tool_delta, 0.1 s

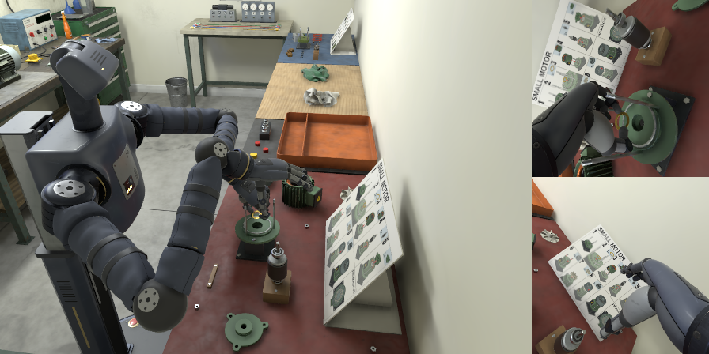R 37 564 802, 34 94 6, 88 -34 35, 96, tips 15 -12 123, 21 106 124, 4 106 125, -13 107 122, -28 104 102. L -28 765 978, 22 95 21, -76 3 65, 17, tips 16 -21 107, 18 -61 109, 6 -45 64, -10 -43 57, -22 -41 52. Base. Camera 873, -1 54 84, 100 1 0

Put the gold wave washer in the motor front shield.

R500500500 L507501525500500500485t500498498i500505498m500500500r500500500l500500500
